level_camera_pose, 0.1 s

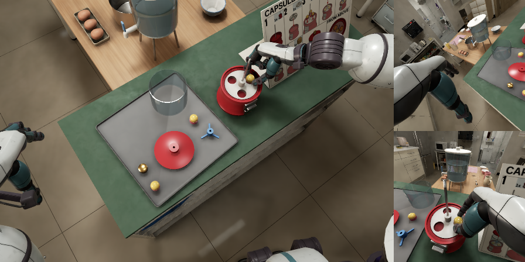R 214 841 522, -38 89 -24, -53 0 85, 12, tips 22 35 153, 23 79 155, 9 56 79. L -335 637 156, 0 100 0, 21 0 -98, 119, tips 21 14 152, 30 -130 154, 6 -130 154. Camera 962, 3 93 36, 100 -3 0
R553710380462589476447500585012t500500500i500500500m500500500 L416659289500600500521500402119t500500500i500500500m500500500

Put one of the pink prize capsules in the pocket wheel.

R553709380462589476447499585013t500499500i500501500m500499500
